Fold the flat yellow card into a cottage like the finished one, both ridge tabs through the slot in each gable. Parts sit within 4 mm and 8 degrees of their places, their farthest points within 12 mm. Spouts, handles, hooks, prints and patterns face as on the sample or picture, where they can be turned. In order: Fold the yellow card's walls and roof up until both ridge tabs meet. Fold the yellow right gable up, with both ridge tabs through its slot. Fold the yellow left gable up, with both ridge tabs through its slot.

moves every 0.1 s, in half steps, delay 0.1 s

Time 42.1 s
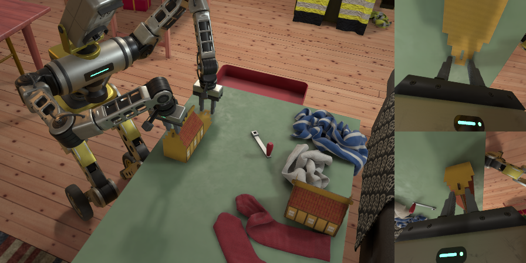C543 R481700464513595528409500541023e408673435 L511735531500600500409500541037e495627577

L500506500500500500484
hold
hold
hold
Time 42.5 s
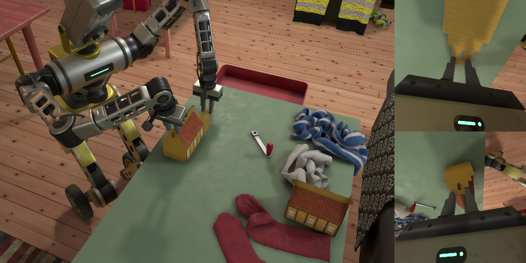C543 R481700464513595528409500541023e408673435 L511735531500600500409500541023e495627577

L500502500
L500482500495500504500e499506534
L498456497491500505500e496514569
L495430486486500505500e493526592
L489416476482500506500e487524581
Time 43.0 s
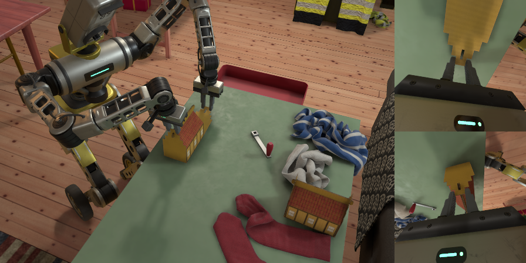C543 R481700464513595528409500541023e408673435 L510729531498600496409500541024e495629584

L483410462479500509500
L477412447479500509500
L471422434480500510500
L466434423480500510500
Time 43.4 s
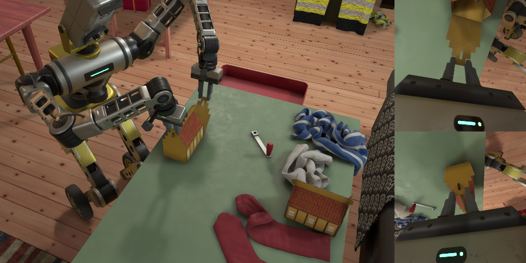C543 R481700464513595528409500541023e408673435 L506711522492598482409500541024e492631596

L462450415483500508500
L461466414488500504500
L468484429492500503500e514494453
L478496452e523510467
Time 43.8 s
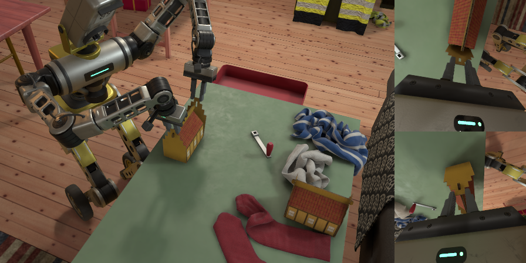C543 R481700464513595528409500541023e408673435 L499700505488595473409501541023e492628589

L487502470e518512478
L490504477e512506480
L492506483e512506486
L494506489e510508490
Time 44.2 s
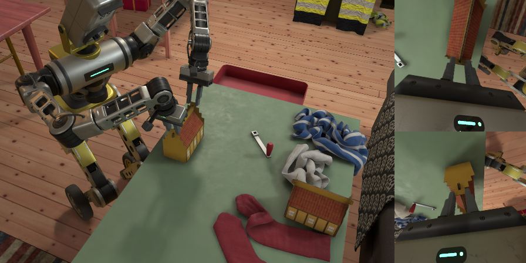C543 R481700464513595528409500541023e408673435 L496700498488595472409500541023e496629584

L496506495e506506495
Le503504498
hold
L499506498
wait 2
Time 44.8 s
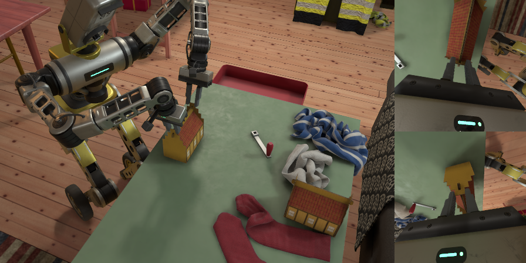C543 R481700464513595528409500541023e408673435 L495700498488595472409500541023e497630583

L500500500500500500500
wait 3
R501502502500500500521 L500502500500500500521
hold
hold
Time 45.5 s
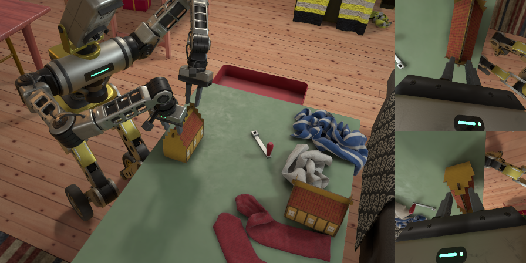C543 R481700464512595528409500541044e408673435 L495700497488595472409500541041e497630583

hold
R498492497 L501494502
R495472491 L503476508
R488454471 L512458526
R473446440 L527448558
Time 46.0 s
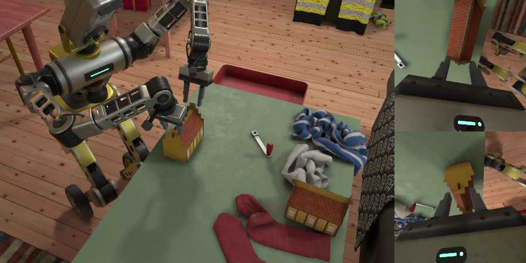C543 R480698463513595528409500541044e408672435 L496698498488595472409500541044e496630584

R464450421e464460480 L536452579
R469462430e467464483 L531464570
R479476453 L521478547501502502500
R490492477 L510492523
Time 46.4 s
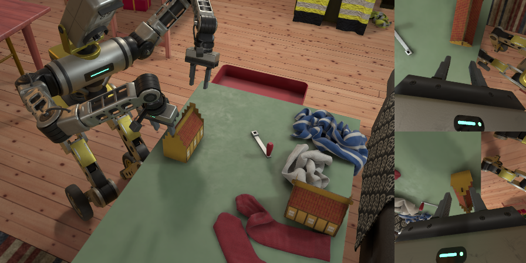C543 R474687450513595528409500541044e401664432 L502688512488595471409501541044e495635598

hold
R500500500
hold
hold
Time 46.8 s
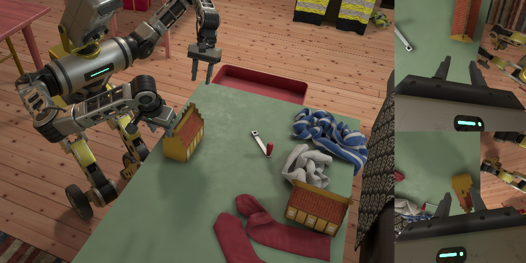C543 R473686447513595528409500541044e400664431 L503687514487595472409500541044e495637600

hold
hold
hold
hold
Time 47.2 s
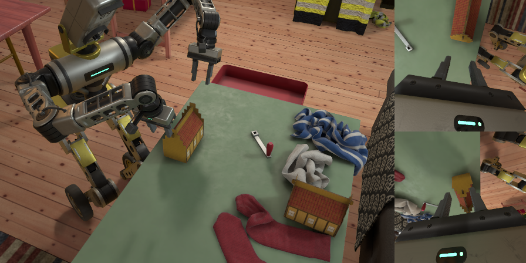C543 R473686447513595528409500541044e400664431 L503687514487595472409500541044e495637600

hold
hold
hold
hold
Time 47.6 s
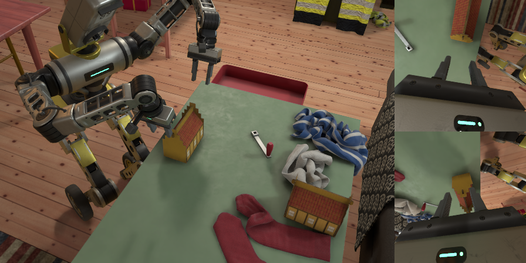C543 R473686447513595528409500541044e400664431 L503687514487595472409500541044e495637600

done
